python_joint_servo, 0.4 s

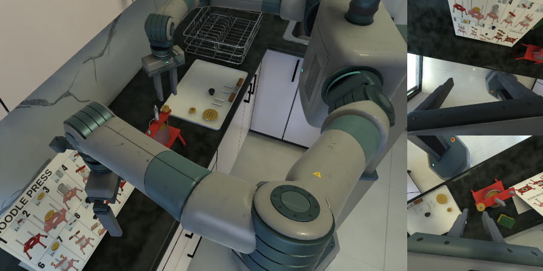R joints 84 25 -80 105 -94 99 133, 569 -67 1120, 0 0 -100, 81 59 0, 42. L joints 124 55 -122 96 -72 86 -145, 599 412 1230, 0 0 -100, 0 -100 0, 128. Torso joints 855. Camera 397 749 1891, 3 -64 -77, -100 -6 0
right.servo_j([1.459, 0.434, -1.393, 1.837, -1.642, 1.722, 2.329])
right.gripper.move(0.042)
left.servo_j([2.170, 0.968, -2.125, 1.677, -1.253, 1.496, -2.537])
left.gripper.move(0.128)
torso.move(0.855)

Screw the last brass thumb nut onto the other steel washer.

right.servo_j([1.393, 0.596, -1.438, 1.983, -1.699, 1.656, 1.521])
